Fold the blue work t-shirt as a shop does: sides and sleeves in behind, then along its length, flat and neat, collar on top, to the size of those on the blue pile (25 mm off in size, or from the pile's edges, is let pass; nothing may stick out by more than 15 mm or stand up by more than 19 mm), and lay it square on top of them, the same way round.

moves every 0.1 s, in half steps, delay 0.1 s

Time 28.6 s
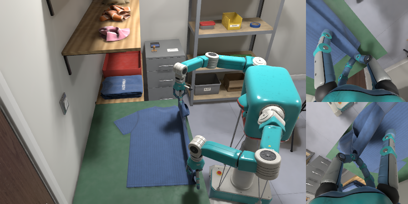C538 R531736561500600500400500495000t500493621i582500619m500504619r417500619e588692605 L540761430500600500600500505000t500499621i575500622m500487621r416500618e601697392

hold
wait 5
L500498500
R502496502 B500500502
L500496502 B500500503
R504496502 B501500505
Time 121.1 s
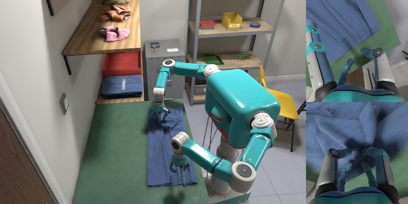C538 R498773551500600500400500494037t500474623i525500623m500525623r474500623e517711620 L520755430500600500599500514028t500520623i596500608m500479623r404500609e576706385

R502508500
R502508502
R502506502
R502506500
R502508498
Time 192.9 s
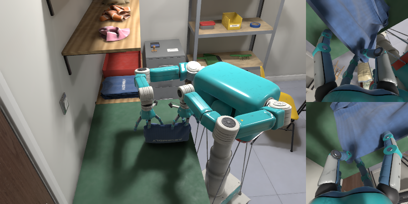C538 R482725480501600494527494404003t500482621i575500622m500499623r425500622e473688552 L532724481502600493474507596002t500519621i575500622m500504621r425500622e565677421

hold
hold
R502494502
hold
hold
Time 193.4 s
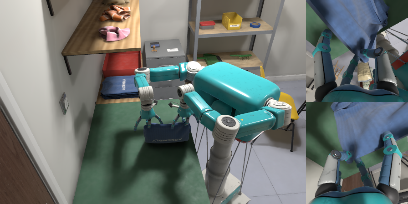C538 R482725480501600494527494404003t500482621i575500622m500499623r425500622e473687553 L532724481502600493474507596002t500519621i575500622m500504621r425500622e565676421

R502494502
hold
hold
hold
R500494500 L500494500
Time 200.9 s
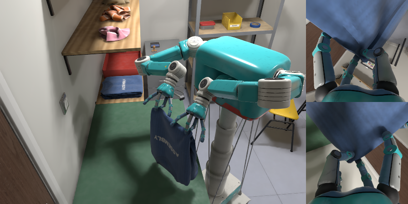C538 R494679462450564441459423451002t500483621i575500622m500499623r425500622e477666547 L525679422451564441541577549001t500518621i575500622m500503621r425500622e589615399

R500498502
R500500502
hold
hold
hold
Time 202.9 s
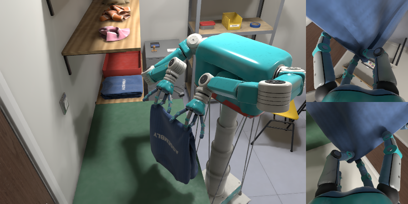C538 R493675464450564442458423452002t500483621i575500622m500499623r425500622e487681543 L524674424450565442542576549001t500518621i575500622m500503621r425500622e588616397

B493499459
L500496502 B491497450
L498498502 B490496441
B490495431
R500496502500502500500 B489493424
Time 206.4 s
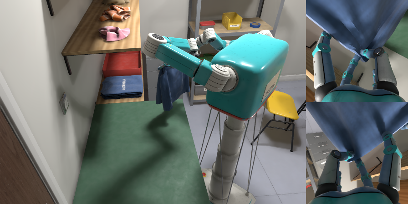C538 R544675608434564540446423533002t500483621i575500622m500498623r425500622e618681627 L509674571434564540555577467001t500519621i575500622m500504621r425500622e494616500

B509438440
R502498500 B508435440
B507433441
B507430442
L502496498 B507428444
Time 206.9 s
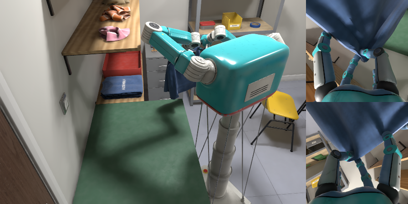C538 R570675627450564558458423548002t500483621i575500622m500498623r425500622e647681623 L525674602450564558542577452001t500519621i575500622m500504621r425500622e490616539

B507425447
B506423450
B505421453
B504418458
B503415464
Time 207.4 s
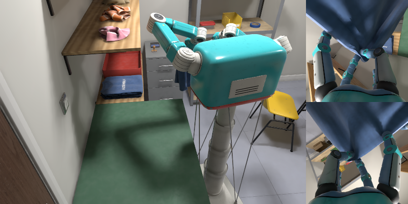C538 R596675638467564570473423558002t500483621i575500622m500498623r425500622e670681613 L547674626467564569528577442001t500519621i575500622m500504621r425500622e496616576

B503413470
B502411476
B501410482
B500408490
B499407496
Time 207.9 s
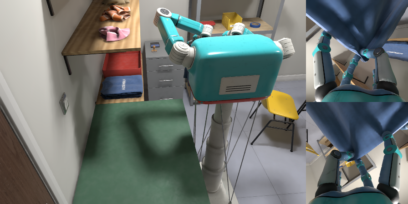C538 R615675642480564574483423562002t500483621i575500622m500498623r425500622e683681603 L564674639480564574517577438001t500519621i575500622m500504621r425500622e506616600

L498496496 B498405504
R498494496500498500500 B498404511
R494494494
B500408477
R508498498 L506496498 B511408476
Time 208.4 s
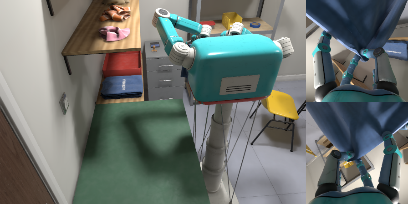C538 R611674641478564574481423561002t500483621i575500622m500498623r425500622e682681605 L561673637478564574518577438001t500519621i575500622m500504621r425500622e504616598

B524409502
R497502514 B531412521
B536413523
R492492492 L492494490 B543414523
B550415524
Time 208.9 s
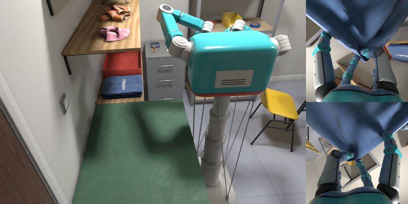C538 R620675657483564575485423562002t500483621i575500622m500498623r425500622e689681612 L569674656483564575514576437001t500519621i575500622m500504620r425500622e511616619

B556416524
L496500508500498500500 B562417524
B566418524
L500496496 B570419524
B571421524
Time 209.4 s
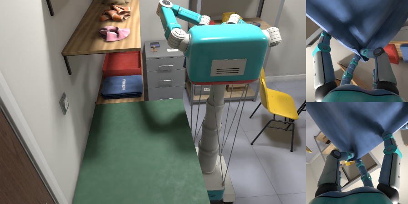C538 R620675689483564575486423562002t500483621i575500622m500498623r425500622e688681642 L569674688483564575515577438001t500519621i575500622m500504620r425500622e511616649

B573422524
B574423524
B573424524
B573426524
B570427524
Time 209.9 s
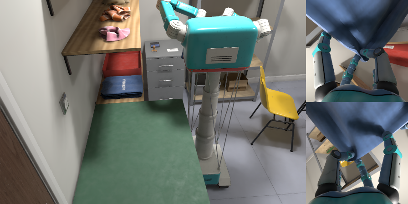C538 R620675727483564575486423563002t500483621i575500622m500498623r425500622e688681680 L569674726483564575514577437001t500519621i575500622m500504620r425500622e510616687

B566428524
R498496496 B561429524
B557430524
B551431524
B544431524
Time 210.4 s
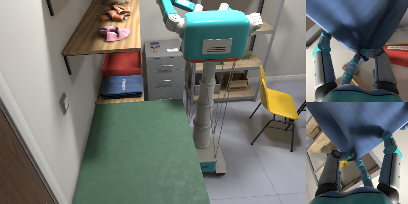C538 R620675759483564575486423562002t500483621i575500622m500498623r425500622e688681714 L569674759483564575514577437001t500519621i575500622m500504620r425500622e510616721

B538432524
B531432524
B523433524
B515433524
B507433525
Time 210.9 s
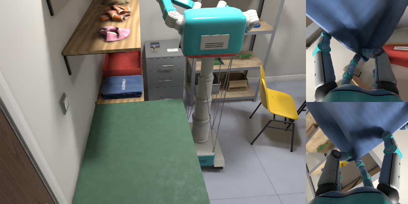C538 R619675775483564575486423563002t500483621i575500622m500498623r425500622e687681731 L569674774483564575514577437001t500519621i575500622m500504620r425500622e510616738

B504433528
B502435508
B502437498
B505437524
B506437544
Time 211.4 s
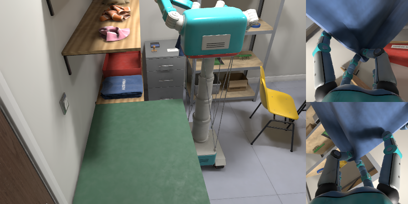C538 R616675776480564574483423562002t500483621i575500622m500498623r425500622e685681737 L565674773479564574517577438001t500519621i575500622m500504620r425500622e507616736

R490494494 L490494496 B505437560
B504439564
L498496492 B503443544
B505445548
B506446574
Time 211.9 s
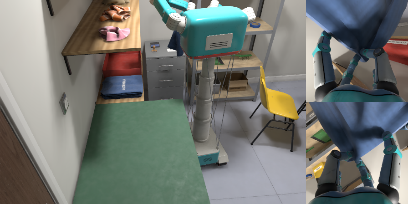C538 R599674779469564571474423558002t500483621i575500622m500498623r425500622e674681750 L549673768469564570526577442001t500519621i575500622m500504620r425500622e499616724

R492496502 B505447589
L492494492 B503450594
B502454591
B502458582
B504461586
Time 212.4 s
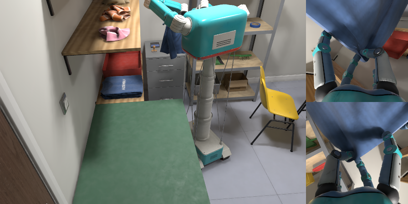C538 R570674779452564560460423550002t500483621i575500622m500498623r425500622e651681770 L525673756451564560540577450001t500519621i575500622m500504620r425500622e488616701

R496498500 B505463594
L496498498 B505465603
B505469602
B506473593
Lm500527474 B507476593
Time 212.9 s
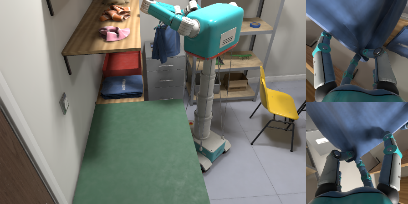C538 R537674769436564543447423535001t500483621i575500622m500498623r425500622e619681785 L501674733436564542553577465001t500519621i575500622m500504620r425500622e483616670

B508479599
B509481600
R500496496 L500496496 B510485595
B510488592
B510491590
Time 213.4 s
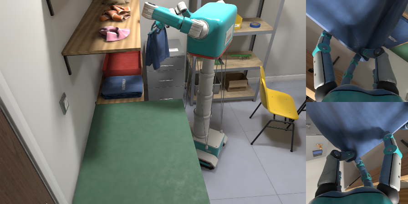C538 R508675750426564521439423518001t500483621i575500622m500498623r425500622e582681789 L485674705426564521562577482001t500519621i575500622m500505620r425500622e486616640

B510494584
B511496578
Lm500527474 B511499572
B511501568
B511503563
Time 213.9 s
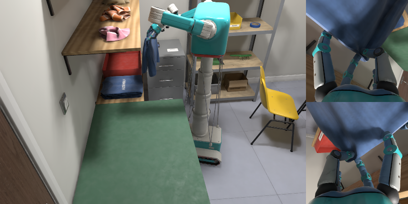C538 R488675726423564500436423500001t500483621i575500622m500498623r425500622e547681784 L477674676423564499564577500001t500519621i575500622m500505620r425500622e497616613

B510505556
B508507547
B507509539
R504496502 B506511530
B504513522
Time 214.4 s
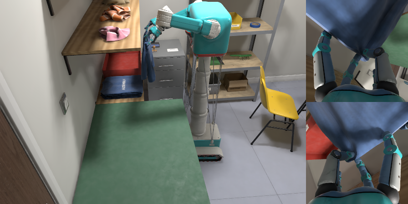C538 R476675706425564485437423487001t500483621i575500622m500498623r425500622e521681774 L476674655425564484563577513001t500519622i575500622m500505620r425500622e509616597

B503514517
L504494502 B502514515
R506494502 L506494504 B501515509
B501516505
B510516503
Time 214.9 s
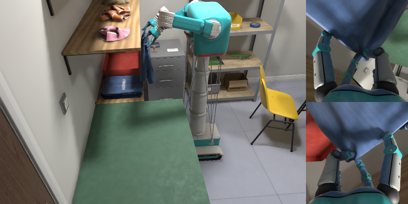C538 R473674701426564481438423484001t500483621i575500622m500498622r425500622e513681770 L475674651426564480562577516001t500520622i575500622m500505620r425500622e512616593

R502498500 B525516501
B538515488
B545514481
B547513479
B542512478
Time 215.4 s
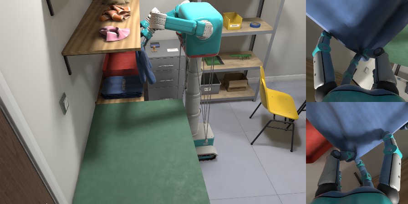C538 R453675694427564478438423481001t500483621i575500622m500498622r425500622e493681766 L457674644427564477562577519001t500520622i575500622m500505620r425500622e500616588

B530512477
B515512476
R510494502
L508494504
hold
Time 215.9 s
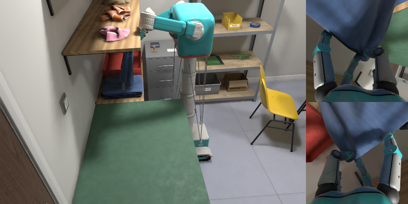C538 R444675698426564480438423484001t500483621i575500622m500498622r425500622e484681767 L447674647426564480562577517001t500520622i575500622m500505620r425500622e484616589

hold
hold
hold
hold
hold
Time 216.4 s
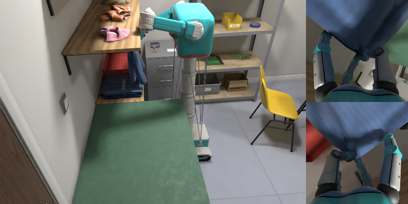C538 R444675698426564481438423484001t500483621i575500622m500498622r425500622e484681767 L446674647426564480562577516001t500520622i575500622m500505620r425500622e483616589

hold
B500500500
hold
hold
hold
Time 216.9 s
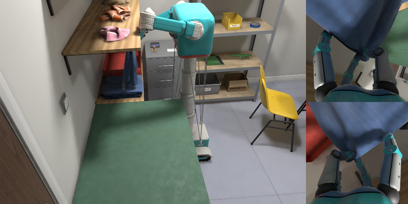C538 R444675698426564481438423484001t500483621i575500622m500498622r425500622e484681767 L446674647426564480562577516001t500520622i575500622m500505620r425500622e483616589

hold
hold
hold
hold
hold
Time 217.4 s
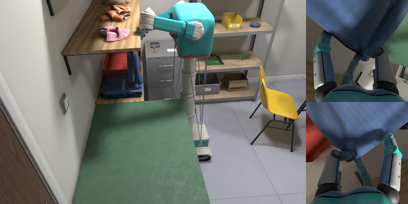C538 R444675698426564481438423484001t500483621i575500622m500498622r425500622e484681767 L446674647426564480562577516001t500520622i575500622m500505620r425500622e483616589

hold
hold
hold
hold
hold
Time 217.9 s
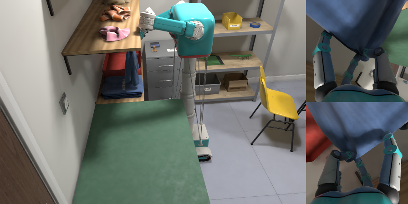C538 R444675698426564481438423484001t500483621i575500622m500498622r425500622e484681767 L446674647426564480562577516001t500520622i575500622m500505620r425500622e483616589

hold
hold
hold
hold
hold
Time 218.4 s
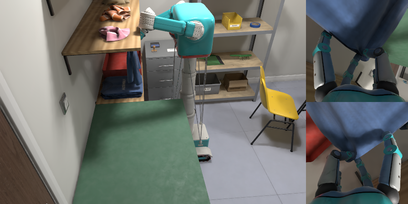C538 R444675698426564481438423484001t500483621i575500622m500498622r425500622e484681767 L446674647426564480562577516001t500520622i575500622m500505620r425500622e483616589

hold
hold
hold
hold
hold
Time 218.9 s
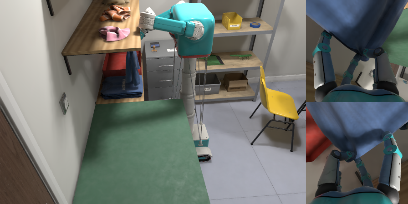C538 R444675698426564481438423484001t500483621i575500622m500498622r425500622e484681767 L446674647426564480562577516001t500520622i575500622m500505620r425500622e483616589

hold
hold
hold
hold
hold
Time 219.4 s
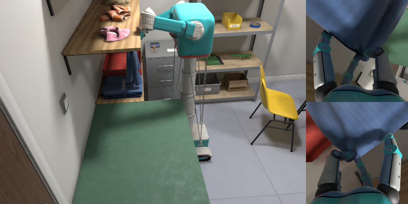C538 R444675698426564481438423484001t500483621i575500622m500498622r425500622e484681767 L446674647426564480562577516001t500520622i575500622m500505620r425500622e483616589

hold
hold
hold
hold
hold
hold
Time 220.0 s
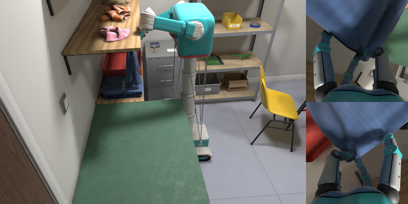C538 R444675698426564481438423484001t500483621i575500622m500498622r425500622e484681767 L446674647426564480562577516001t500520622i575500622m500505620r425500622e483616589

hold
hold
hold
Re496504498 Le502502498
R504494500e492506496 L502494500e504506498
Re490506494 Le504508496
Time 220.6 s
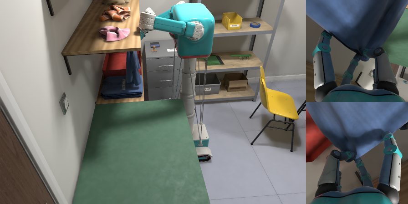C538 R444675698426564481438423484001t500483621i575500622m500498622r425500622e484681767 L446674647426564480562577516001t500520622i575500622m500505620r425500622e483616589

Re490506492 Le506508496
Re490510492 Le506508496
Re488510492 Le508510496
R502494500e486510489 Le508514496
Re486512487 Le508516494
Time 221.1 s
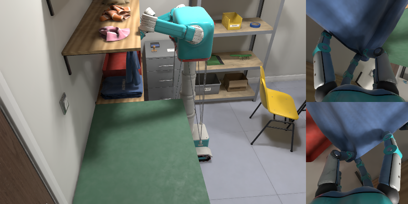C538 R444675698426564481438423484001t500483621i575500622m500498622r425500622e481684765 L446674647426564480562577516001t500520622i575500622m500505620r425500622e485619588

Re486512487 Le510516494
Re486512487 L502494500e510518496
Re486508489 Le510518496
Re484498497 Le510518496
Re484490505 Le512520496
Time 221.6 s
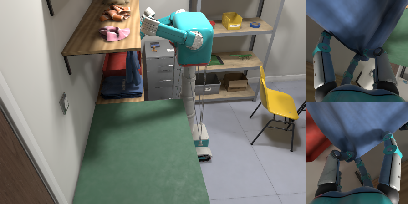C538 R444675698426564481438423484001t500483621i575500622m500498622r425500622e477687762 L446673647426564480562577516001t500520622i575500622m500505620r425500622e488624587

Re486488507 Le512522496
R504494500e488490506 Le512522496
Re490492504 Le512522496
Re492496502 Le510524498
Re494496502 Le510524498
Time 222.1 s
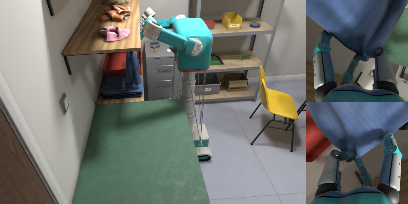C538 R444675698426564481438423484001t500483621i575500622m500498622r425500622e474684763 L446673647426564480562577516001t500520622i575500622m500505620r425500622e491630586

Re494498502 Le510522498
Re496500502 Le510522500
Re496500500 L502496500e510522500
Re498502500 Le510524500
Re498504498 Le510526500
